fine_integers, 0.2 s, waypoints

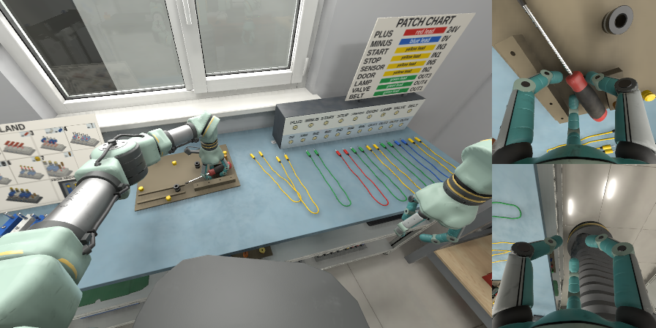R 351 -382 946, 0 0 -100, -99 15 0, 42, tips 0 -29 147, 25 14 147, -25 14 146. L 623 181 793, -1 1 -100, 86 51 0, 42, tips 0 29 146, 25 -14 146, -25 -15 146. Base. Head 5 46. Camera 106 5 1393, 69 6 -72, 8 -100 0
35126,-38160,94560,-20413,23818,-19,4162,0,-2881,14669,2514,1446,14700,-2474,1438,14642,62256,18063,79260,-15486,-27199,-151,4210,0,2893,14633,2506,-1410,14637,-2515,-1534,14595,0,0,0,815,7981

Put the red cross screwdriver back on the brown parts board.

35127,-38150,94557,-20433,23782,107,4088,0,-2773,14669,2417,1413,14605,-2455,1354,14663,62057,18145,81525,-15535,-27194,-117,4300,0,2815,14634,2555,-1490,14718,-2704,-1452,14694,-3,21,0,808,7981
